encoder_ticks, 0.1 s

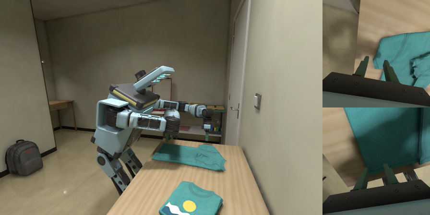R joints 108 -13 -96 98 -95 90 -65, 272 137 839, -7 -6 -100, -4 -100 6, 42. L joints 102 39 -77 86 81 -88 45, 574 219 849, 1 -9 -100, 0 -100 9, 42. Torso joints 391. Base. Camera 585 -972 1346, -30 93 -20, 95 31 -2
3271,1896,958,3169,962,3067,1310,42,3212,2488,1171,3022,2971,1049,2561,42,391,0,0,2048

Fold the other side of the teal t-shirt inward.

3254,1866,955,3155,952,3072,1303,42,3211,2484,1170,3020,2971,1049,2564,42,390,0,0,2048
